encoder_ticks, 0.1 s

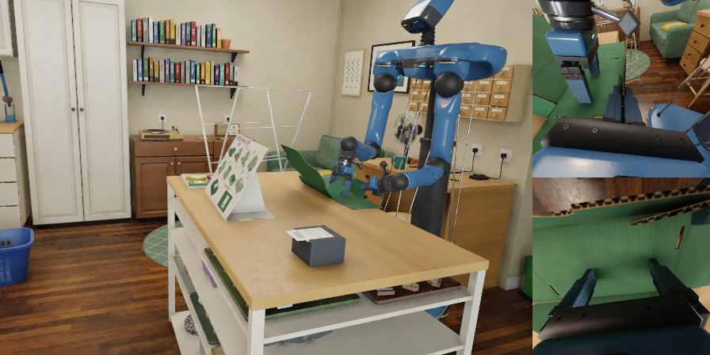R joints -34 11 97 -5 -100 31, 467 19 847, 17 1 -99, -3 100 0, 94. L joints 18 -8 98 70 -104 67, 381 100 880, 6 -94 -33, -96 4 -29, 8. Torso joints 689. Base. Camera 1486 1577 1309, -38 -90 -22, -93 38 5
1664,2177,3147,1989,915,2397,94,2254,1956,3167,2848,868,2814,8,689,0,0,2048

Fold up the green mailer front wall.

1665,2173,3136,1995,923,2395,94,2254,1960,3164,2847,865,2814,7,688,0,0,2048
